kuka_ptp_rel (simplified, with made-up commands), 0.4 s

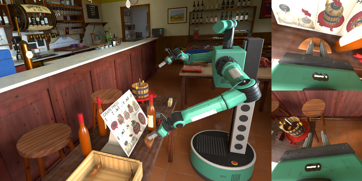R joints 75 39 -64 122 -141 83 60, 628 -100 283, 79 21 -58, 25 -97 0, 33. L joints 101 100 -127 88 -64 17 -33, 501 733 36, 75 1 -66, 1 -100 0, 21. Torso joints 559. Base. Camera 247 1578 665, 34 -87 -35, -94 -35 -6

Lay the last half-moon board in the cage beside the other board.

R: PTP_REL {A1 0.01, A2 0.06, A3 0.03, A4 0.12, A5 0.01, A6 0.04, A7 0.04}
L: PTP_REL {A1 -2.58, A2 3.87, A3 6.14, A4 3.52, A5 -5.75, A6 3.29, A7 4.26}
L: GRIP(0.0)
